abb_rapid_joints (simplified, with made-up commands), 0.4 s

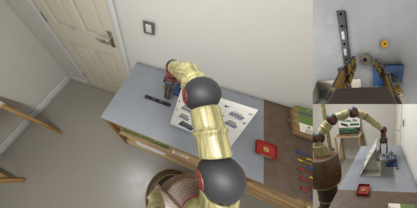R joints -49 44 22 62 0 51 -60, 508 559 47, 0 0 -100, 94 33 0, 59. Torso joints 252. Base. Camera 26 245 885, 36 33 -87, 68 -73 0
MoveAbsJ [-49.4,44.4,22.0,61.8,0.2,51.4,-60.0], v10, fine, tool0;
g_MoveTo 59.0;
Set_torso [251.8];
Set_base [0.0,0.0,0.0];

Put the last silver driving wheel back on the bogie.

MoveAbsJ [-49.4,45.9,22.4,61.2,0.2,50.4,-60.0], v50, fine, tool0;
g_MoveTo 35.0;
